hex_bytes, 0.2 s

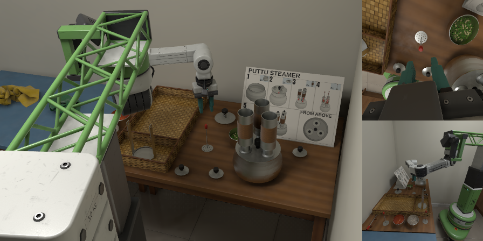R 21 1030 1492, 0 100 -1, 99 0 15, 33. Base. Camera 1249, -5 59 81, 100 8 0

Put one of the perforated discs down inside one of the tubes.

81F7DA968800800800A6E800800800
